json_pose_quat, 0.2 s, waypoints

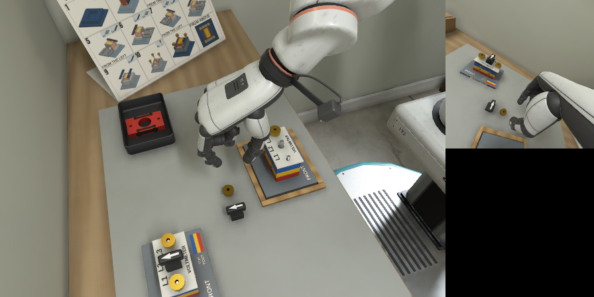R 608 -51 927, -2 -1 -100, 98 -19 -1, 22, tips 21 36 177, 21 98 178, 9 61 104, -14 57 94, -31 55 84. Camera 712 295 1426, -15 -59 -79, -95 30 -5
{"arm": {"position": [0.608, -0.051, 0.927], "rotation": [0.002, -0.770, -0.638, 0.008], "gripper": 0.022, "thumb": [0.021, 0.036, 0.177], "index": [0.021, 0.098, 0.178], "middle": [0.009, 0.061, 0.104], "ring": [-0.014, 0.057, 0.094], "little": [-0.031, 0.055, 0.084]}}

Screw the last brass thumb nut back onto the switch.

{"arm": {"position": [0.620, -0.045, 0.903], "rotation": [0.001, -0.739, -0.674, 0.000], "index": [0.021, 0.097, 0.178], "ring": [-0.014, 0.058, 0.094], "little": [-0.030, 0.055, 0.084]}}
